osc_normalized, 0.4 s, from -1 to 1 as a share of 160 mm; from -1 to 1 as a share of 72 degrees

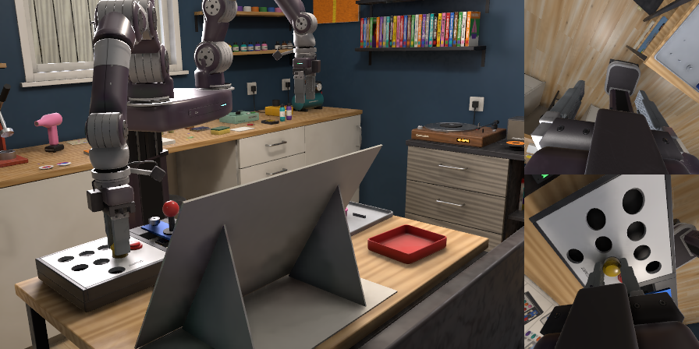R 262 -617 889, 0 -1 -100, -83 56 -1, 32. L 379 190 1087, 0 0 -100, 0 -100 0, 94. Base. Camera 886 -1358 1263, -38 89 -25, 92 39 -3

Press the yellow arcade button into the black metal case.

[-0.004, 0.000, -0.066, 0.000, 0.000, 0.000, 1.00, -0.001, 0.002, 0.000, 0.000, 0.000, 0.000, -1.00, 0.000, 0.000, 0.000]
